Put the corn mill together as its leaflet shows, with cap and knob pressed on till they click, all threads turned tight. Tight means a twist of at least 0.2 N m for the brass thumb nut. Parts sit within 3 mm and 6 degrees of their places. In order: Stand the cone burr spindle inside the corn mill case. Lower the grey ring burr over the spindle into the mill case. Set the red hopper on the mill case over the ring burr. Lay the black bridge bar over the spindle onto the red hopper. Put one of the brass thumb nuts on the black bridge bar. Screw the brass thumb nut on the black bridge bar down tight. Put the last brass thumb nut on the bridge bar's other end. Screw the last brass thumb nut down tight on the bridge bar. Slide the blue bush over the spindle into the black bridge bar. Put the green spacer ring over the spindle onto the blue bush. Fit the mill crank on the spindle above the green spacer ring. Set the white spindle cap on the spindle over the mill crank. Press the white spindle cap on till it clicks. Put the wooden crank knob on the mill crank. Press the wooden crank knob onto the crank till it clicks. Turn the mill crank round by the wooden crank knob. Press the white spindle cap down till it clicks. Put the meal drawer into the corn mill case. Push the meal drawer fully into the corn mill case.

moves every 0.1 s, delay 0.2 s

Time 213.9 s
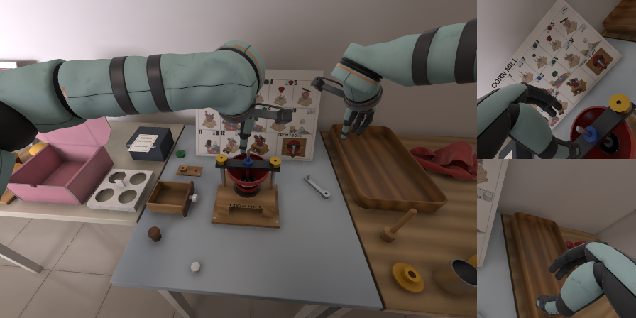C543 R567574354500600500585500553034t513516604i520563605m505563605e584504280 L497569342500600500490500401050t512492605i520430605m505430605e422529299

L461519531
L462522530
L464523529
L465524529
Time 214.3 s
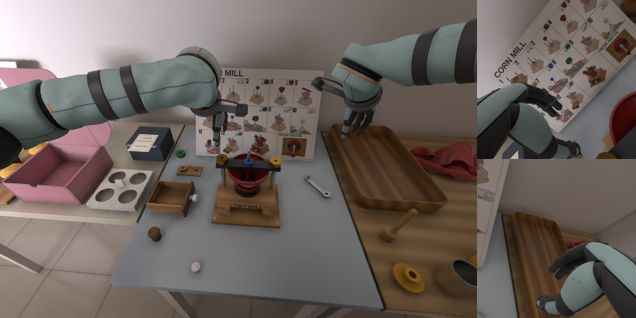C543 R568574354500600500585500553034t513516604i520563605m505563605e585504280 L481577356500600499489499401050t512492605i520430605m505430605e412538297

L465526529
L465527529
L465528528
L466528528
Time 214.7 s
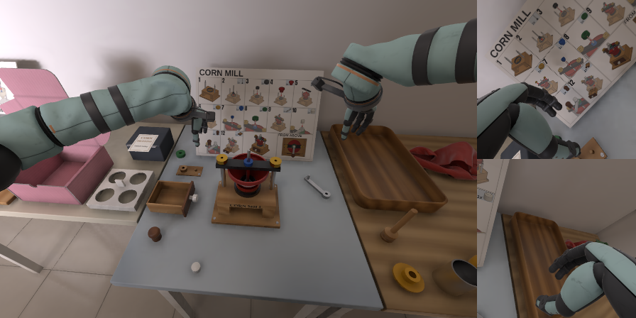C543 R568574354500600500585500553034t513516604i520563605m505563605e585504280 L465589370500600499489499401050t512492605i520430605m505430605e407547296

L467529527501500501500
L468530527
L472529524
L478527519
